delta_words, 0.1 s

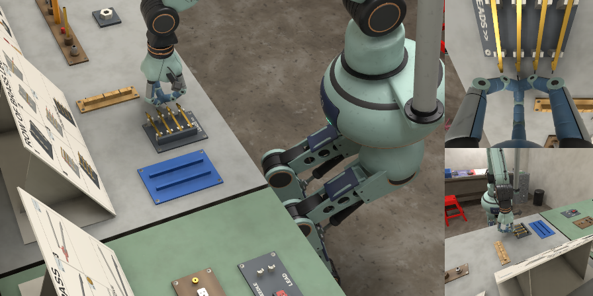R -102 1185 1334, 0 100 0, -100 0 7, 0, tips 0 -6 132, 6 2 132, -5 3 132. Camera 2005, 2 71 71, 100 -4 0

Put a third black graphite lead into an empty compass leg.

R right 0 cw 1 open 10t500514489i481491482m520489481
